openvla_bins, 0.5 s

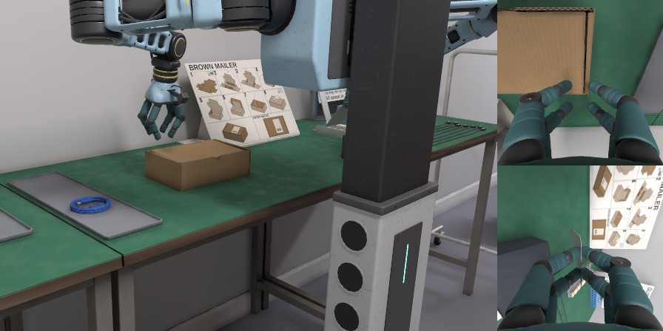R 309 -187 1621, -55 41 73, -39 -90 21, 0, tips 19 -4 129, 19 6 130, -19 6 130, -19 -4 129. L -223 -88 1366, -14 91 39, -74 17 -66, 22, tips 18 19 132, 19 -19 131, -19 -19 131, -19 19 131. Base. Camera 426, 3 -96 -27

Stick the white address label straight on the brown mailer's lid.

37 122 142 131 127 130 0 128 128 128 128 128 128 128 128 128 128 128 128 128 128 128 128 128 128 51 128 128 128 128 128 128 128 128 128 128 128 128 128 128 128
